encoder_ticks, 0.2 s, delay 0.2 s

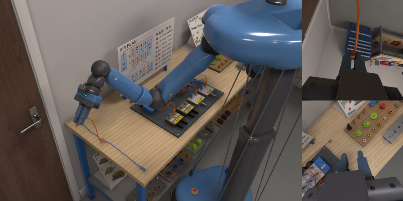R joints -10 18 124 -12 -109 11, 569 -177 366, 56 -10 -82, -15 -99 2, 24. L joints 89 40 99 -26 -100 -155, -5 836 456, -42 56 -72, -80 -60 0, 11. Torso joints 841. Base. Camera -853 848 1279, 70 -26 -66, -34 -94 2
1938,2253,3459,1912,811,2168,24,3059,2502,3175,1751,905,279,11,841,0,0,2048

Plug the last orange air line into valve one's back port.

1938,2254,3458,1913,812,2168,24,3058,2502,3174,1752,905,279,0,841,-16,-8,2046
